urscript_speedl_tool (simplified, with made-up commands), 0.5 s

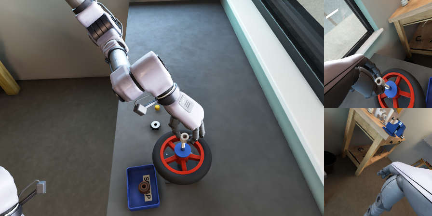R -322 654 66, 0 100 0, 34 0 -94, 96, tips 15 -12 123, 26 105 124, 5 106 125, -16 106 122, -40 102 103. L 57 527 325, 0 100 0, -91 0 42, 19, tips 15 -30 125, 22 -64 125, 5 -63 125, -12 -41 60, -27 -38 55. Base. Camera 735, -1 77 63, 100 1 0

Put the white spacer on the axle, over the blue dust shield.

right: speedl(in_tool([0.000, 0.000, 0.000, 0.00, 0.00, 0.00]), a=5)
right: rq_move(0)
right: set_thumb([0.000, 0.000, 0.000])
right: set_index([0.000, 0.000, 0.000])
right: set_middle([0.000, 0.000, 0.000])
right: set_ring([0.000, 0.000, 0.000])
right: set_little([0.000, 0.000, 0.000])
left: speedl(in_tool([0.001, 0.002, 0.034, 0.03, -0.01, 0.00]), a=5)
left: rq_move(245)
left: set_thumb([0.000, 0.000, 0.000])
left: set_index([0.000, 0.000, 0.000])
left: set_middle([0.000, 0.000, 0.000])
left: set_ring([0.000, 0.000, 0.000])
left: set_little([0.000, 0.000, 0.000])
set_base([0.000, 0.000, 0.000])
